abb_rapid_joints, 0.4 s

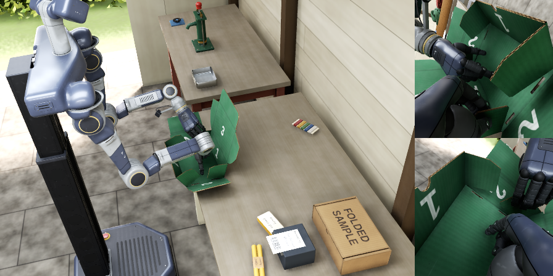R joints -2 22 -16 66 42 -77 -77, 450 -10 14, 0 0 -100, 3 100 0, 65, tips 18 -8 123, 15 100 125, 6 44 74, -10 40 66, -21 39 60. L joints 19 7 -15 89 42 -74 -108, 473 124 61, 49 0 -87, 1 100 0, 0, tips 13 -41 123, 21 -54 125, 4 -52 124, -12 -51 122, -28 -51 110. Torso joints 662. Base. Camera 256 -1456 1314, 13 77 -62, 97 -22 -8
T_ROB_R: MoveAbsJ [-1.8,22.0,-16.2,65.6,42.2,-76.6,-77.5], vmax, fine, tool0;
T_ROB_R: g_MoveTo 65.2;
T_ROB_R: Set_thumb [17.7,-8.4,122.9];
T_ROB_R: Set_index [15.1,99.9,125.5];
T_ROB_R: Set_middle [6.2,43.8,74.1];
T_ROB_R: Set_ring [-9.9,40.1,66.2];
T_ROB_R: Set_little [-21.3,39.1,59.5];
T_ROB_L: MoveAbsJ [19.0,6.5,-15.4,88.9,42.4,-74.0,-108.4], vmax, fine, tool0;
T_ROB_L: g_MoveTo 0.0;
T_ROB_L: Set_thumb [13.5,-41.1,123.3];
T_ROB_L: Set_index [21.4,-53.6,125.1];
T_ROB_L: Set_middle [3.9,-52.3,124.3];
T_ROB_L: Set_ring [-12.2,-50.9,121.6];
T_ROB_L: Set_little [-27.7,-50.7,109.6];
Set_torso [662.0];
Set_base [0.0,0.0,0.0];

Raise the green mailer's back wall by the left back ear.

T_ROB_R: MoveAbsJ [-2.0,22.2,-16.4,64.4,41.1,-75.7,-77.0], vmax, fine, tool0;
T_ROB_R: g_MoveTo 61.3;
T_ROB_R: Set_thumb [18.7,-8.6,122.9];
T_ROB_R: Set_index [13.4,91.9,127.0];
T_ROB_R: Set_middle [6.3,43.8,74.2];
T_ROB_R: Set_ring [-9.9,40.1,66.3];
T_ROB_R: Set_little [-20.5,39.1,59.5];
T_ROB_L: MoveAbsJ [18.9,6.9,-15.5,85.7,41.8,-75.3,-107.4], vmax, fine, tool0;
T_ROB_L: g_MoveTo 0.3;
T_ROB_L: Set_thumb [19.4,-71.8,106.8];
T_ROB_L: Set_index [19.4,-34.6,115.6];
T_ROB_L: Set_middle [4.9,-45.5,120.9];
T_ROB_L: Set_ring [-11.4,-45.2,119.5];
T_ROB_L: Set_little [-27.5,-51.2,109.6];
Set_torso [660.9];
Set_base [0.0,-0.1,0.0];
